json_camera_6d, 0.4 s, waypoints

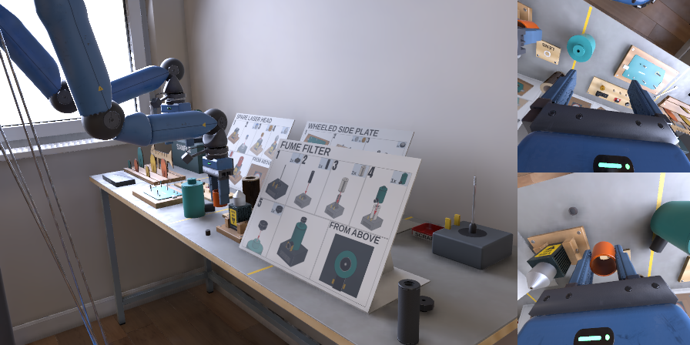R -113 75 1323, 6 97 23, -56 -16 81, 40. L -256 -100 1454, 5 97 23, -76 -11 65, 94. Base. Camera 1208, -5 -97 -23
{"right": {"position": [-0.113, 0.075, 1.323], "rotation": [-0.827, 0.173, -0.535, -0.560, -0.158, 0.813], "gripper": 0.040}, "left": {"position": [-0.256, -0.100, 1.454], "rotation": [-0.652, 0.206, -0.729, -0.756, -0.107, 0.646], "gripper": 0.094}, "base": [0.000, 0.000, 0.000]}

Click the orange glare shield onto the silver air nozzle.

{"right": {"position": [-0.071, 0.017, 1.245], "rotation": [-0.827, 0.169, -0.536, -0.560, -0.156, 0.814], "gripper": 0.029}, "left": {"position": [-0.256, -0.100, 1.454], "rotation": [-0.652, 0.206, -0.729, -0.756, -0.108, 0.646], "gripper": 0.094}, "base": [0.000, 0.000, 0.000]}
